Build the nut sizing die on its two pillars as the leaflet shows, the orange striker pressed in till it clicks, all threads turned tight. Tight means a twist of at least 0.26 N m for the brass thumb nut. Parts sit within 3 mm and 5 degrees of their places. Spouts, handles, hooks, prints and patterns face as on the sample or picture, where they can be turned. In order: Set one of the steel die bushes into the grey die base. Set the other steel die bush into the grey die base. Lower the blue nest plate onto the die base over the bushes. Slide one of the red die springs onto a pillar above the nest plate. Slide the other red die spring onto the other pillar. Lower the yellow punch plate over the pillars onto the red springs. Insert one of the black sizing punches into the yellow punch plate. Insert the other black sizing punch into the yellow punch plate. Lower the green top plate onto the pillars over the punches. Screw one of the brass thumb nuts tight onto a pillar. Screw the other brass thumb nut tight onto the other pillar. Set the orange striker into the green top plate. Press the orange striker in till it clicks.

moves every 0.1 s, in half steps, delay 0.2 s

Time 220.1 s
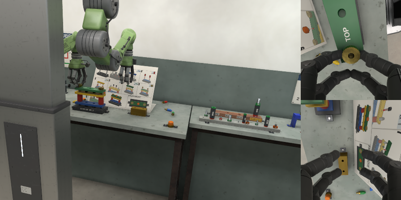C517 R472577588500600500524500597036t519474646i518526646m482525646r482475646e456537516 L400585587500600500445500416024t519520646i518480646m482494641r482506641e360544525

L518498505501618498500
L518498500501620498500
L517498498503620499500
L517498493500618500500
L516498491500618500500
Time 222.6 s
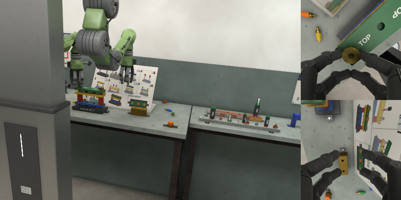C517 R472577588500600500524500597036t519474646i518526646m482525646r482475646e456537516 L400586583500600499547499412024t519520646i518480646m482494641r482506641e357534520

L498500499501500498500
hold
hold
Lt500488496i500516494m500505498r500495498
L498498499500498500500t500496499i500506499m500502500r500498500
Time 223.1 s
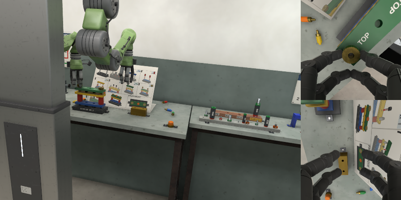C517 R472577588500600500524500597036t519474646i518526646m482525646r482475646e456537516 L400586583501600500546499411024t519520646i518480646m482494641r482506641e356534520

L499498497502494501500t500501500i500499500m500499500r500501500
L502500496502484501500t500501500m500499500r500501500
L504500493500464500500t500501500i500498500m500498500r500502500
L505498491500442500500t500502500i500498500m500498500r500502500
L508500489500414500500t500504500i500495500m500492501r500508501
L515498490500394500500t500505500i500495500m500487503r500513503
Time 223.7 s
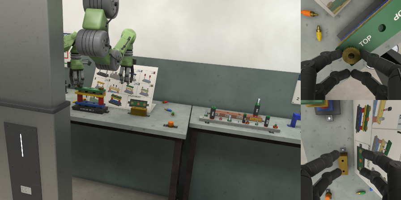C517 R472577588500600500524500597036t519474646i518526646m482525646r482475646e456537516 L400586582500600500562500421029t519523647i518478646m482492642r482508642e356535520

L516500491500384500500t500503500i500497501m500486504r500514504
L519498494500382500500t500500499i500500501m500489503r500511503
L517500498498380499500t500499500i500501500
L517498502500380500500t500499500m500496501r500504501
L515500506500382500500
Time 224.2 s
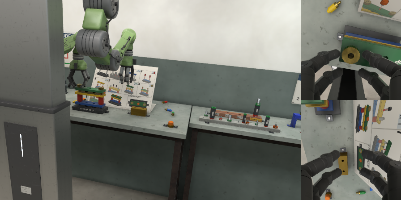C517 R472577588500600500524500597036t519474646i518526646m482525646r482475646e456537516 L405586580500600500600500506037t519527646i518474647m482477646r482523646e358540521

L515498510500382500500
L511498513500382500500
L509498514500382500500e512508515
L503500515500382500500e509500514
L501500516500382500500e508498511
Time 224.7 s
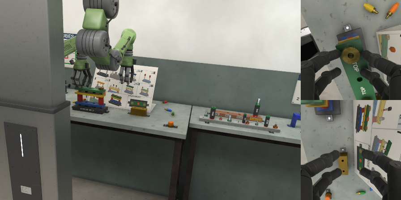C517 R472577588500600500524500597036t519474646i518526646m482525646r482475646e456537516 L408586583500600500543500591036t519526647i518474646m482475647r482525646e361545526

L496500516500380500500e508502511
L492498516500382500500e504502509
L488498514500382500500e501500507
L487498511500382500500e498498504
L485500508500380500500e497500501
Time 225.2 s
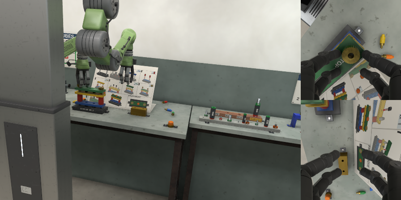C517 R472577588500600500524500597036t519474646i518526646m482525646r482475646e456537516 L408586588500600500442500581036t519526647i518474646m482475647r482526646e363545529

L482500504500380500500e496500498
L479500500500382500500e494500494
L480498499500382500500e492502494
L483498493500382500500e493502492
L483500489499382502500e492500489
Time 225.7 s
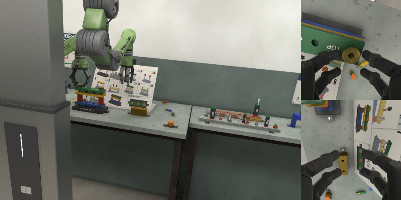C517 R472577588500600500524500597036t519474646i518526646m482525646r482475646e456537516 L403586589500600500401500488036t519526647i518474646m482475647r482526646e362545528

L485500485500382500500e491500486
L488498485500382500500e490500485
L491500482500382500500e491504486
L496498482500384500500
L499500481500394500500
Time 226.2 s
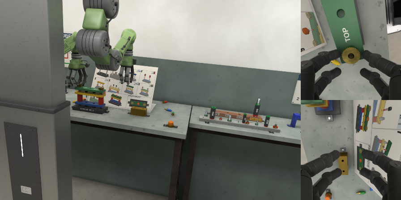C517 R472576588500600500524500597036t519474646i518526646m482525646r482475646e456537516 L400586586500600500472500404036t519526647i518474646m482474647r482526646e359546525

L501498485500410500500
L501500489500446500500
L500500496500480500500
hold
hold
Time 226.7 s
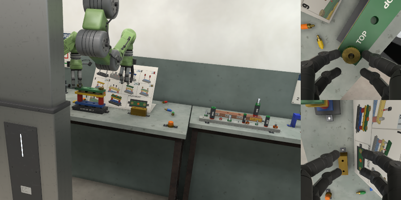C517 R472577588500600500524500597036t519474646i518526646m482525646r482475646e456537516 L400586583500600500534500406036t519526647i518474646m482474647r482526646e359549523

Lt500497500i500503500m500503500r500498500
L499498497t500492500i500508500m500508500r500492500
L499498497500502500500t500497499i500504499m500504499r500496499
L498498499500504500500t500486495i500520493m500520493r500480493
L498498499500508500500t500476488i500535481m500534482r500466482
L497498501500514500500t500467483i500545472m500541474r500459474
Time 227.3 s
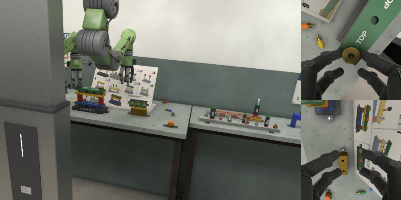C517 R472577588500600500524500597036t519474646i518526646m482525646r482475646e456537516 L400586583500600500534500406028t519522646i518478647m482480646r482520646e359549523

L498498504500534500500i500543473m500528481r500472481
L498498508500558500500t500467483i500544473m500527483r500472483
L499496511500586500500r500473483
L501498514500606500500
Re500502500 L505498516501616498500i500545472m500528481e505474507
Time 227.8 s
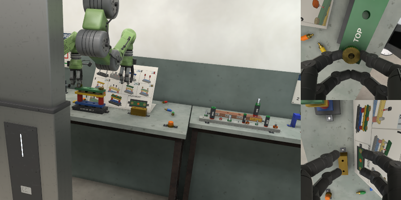C517 R472577588500600500524500597036t519474646i518526646m482525646r482475646e456537516 L400586585500600500503500400023t519520645i518481645m482495640r482505640e359548524

L509498514501618498500
L512498511501618498500
L513498509500618500500
L515498506500618500500
L517496502501618498500
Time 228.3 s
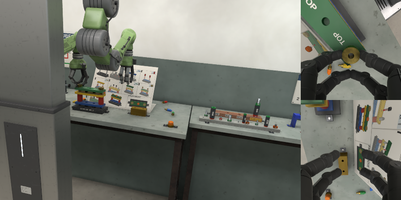C517 R472577588500600500524500597036t519474646i518526646m482525646r482475646e456537516 L402586589500600500415500447023t519519645i518480645m482495640r482505640e360542526

L517498498501618498500
L517498493501616498500
L515498490500616500500
L514498487500618500500
L511498483500618500500
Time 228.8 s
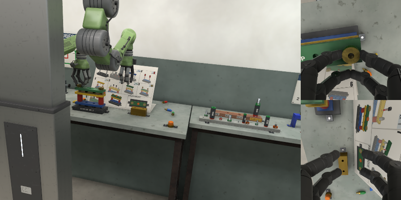C517 R472577588500600500524500597036t519474646i518526646m482525646r482475646e456537516 L406586589500600500412500548023t519519645i518480645m482495640r482505640e362538527

L508498481501618498500
L503498481501618498500e494498490
L500498479500616500500e494506490
L497498480500616500500e492502489
L494498481500618500500e490500488
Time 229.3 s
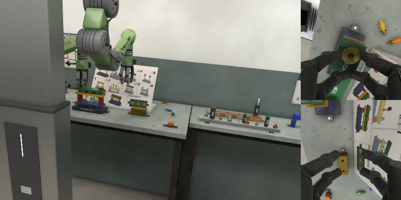C517 R472577588500600500524500597036t519474646i518526646m482525646r482475646e456537516 L409586585501600500499500600023t519519645i518480645m482495640r482505640e361535525

L489498483500618500500e490502488
L485498485502618501500e490504488
L483498489500618500500e490502488
L482498491500616500500e492500489
L482498495500606500500e493498492
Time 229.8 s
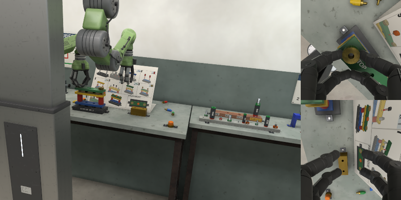C517 R472577588500600500524500597036t519474646i518526646m482525646r482475646e456537516 L406586581500600500586500551023t519519645i518480645m482495640r482505640e359536522

L485498499500590500500e494502494
L491498500500556500500e497504496
L496498495
hold
hold
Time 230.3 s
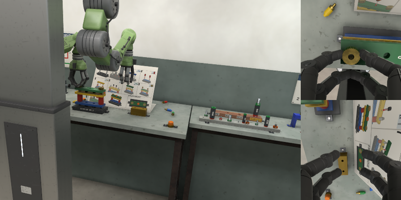C517 R472577588500600500524500597036t519474646i518526646m482525646r482475646e456537516 L403586581500600500598500481023t521519645i518481645m482495640r482505640e357536520

L497498496500512500500t497468483i501544472r500473481
L495498497500524500500i502544472
L494498499501530498500i502545472
L494498499501532498500i502544472
L494498499502532501500i502544472
